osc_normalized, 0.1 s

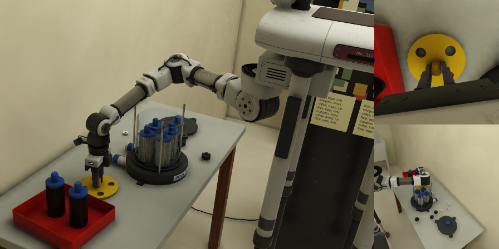R 709 173 28, 1 0 -100, 18 -98 0, 24. Base. Camera -6 1224 880, 32 -84 -43, -91 -40 9

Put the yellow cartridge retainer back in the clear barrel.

[0.000, 0.000, 0.000, 0.000, 0.000, 0.000, 0.98, 0.000, 0.000, 0.000]
